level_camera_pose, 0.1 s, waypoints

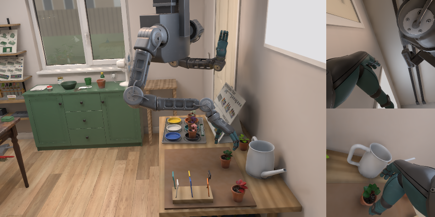R 284 644 1164, 1 100 0, 84 -1 -55, 85, tips 15 -4 124, 21 97 125, 4 97 125, -12 97 122. L 351 206 1694, -18 -42 -89, -26 89 -37, 96, tips 15 12 123, 21 -106 124, 4 -106 125, -13 -107 122. Base. Camera 1688, -2 36 93, 100 4 0
R571661541501600500584499445085t500500500i500500500m500500500r500500500 L588552674482458411474589463096t500500500i500500500m500500500r500500500 B500500500

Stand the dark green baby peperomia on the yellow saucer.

R572670541500600499583499445085t500501500i499500500m500499499r500499500
